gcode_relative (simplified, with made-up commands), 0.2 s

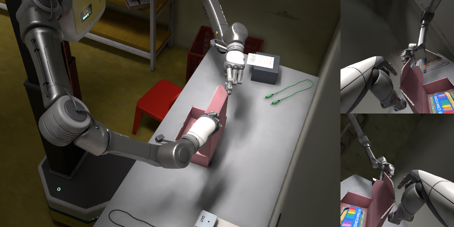R 644 -186 1066, 16 62 -77, 30 71 64, 50, tips 11 5 134, 16 96 135, 7 47 80, -11 43 71. L 652 16 1066, 13 -63 -77, -26 73 -64, 49, tips 11 -6 134, 16 -96 136, 7 -47 80, -11 -44 71. Base. Camera 810 -1095 2152, -21 63 -74, 93 35 3

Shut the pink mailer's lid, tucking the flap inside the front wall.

T1 G91 G1 X-6.0 Y9.2 Z-12.9 A-0.4 B-1.5 C-1.9 S50.1
T2 G91 G1 X-7.9 Y-8.9 Z-13.1 A0.5 B-0.9 C1.9 S48.8
